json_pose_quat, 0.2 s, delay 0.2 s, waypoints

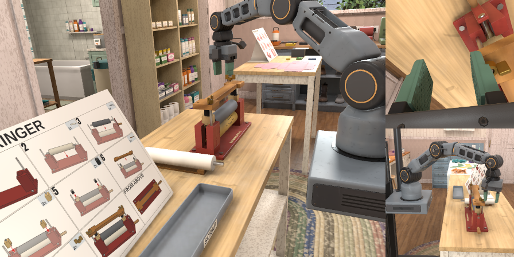R 544 -340 202, 0 0 -100, -93 36 0, 47. Base. Camera 145 838 420, 40 -85 -34, -91 -40 -6
{"arm": {"position": [0.544, -0.340, 0.202], "rotation": [0.001, 0.567, -0.824, -0.001], "gripper": 0.047}, "base": [0.000, 0.000, 0.000]}

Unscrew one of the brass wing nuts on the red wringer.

{"arm": {"position": [0.554, -0.306, 0.202], "rotation": [0.000, 0.490, -0.872, 0.000], "gripper": 0.046}, "base": [0.000, 0.000, 0.001]}
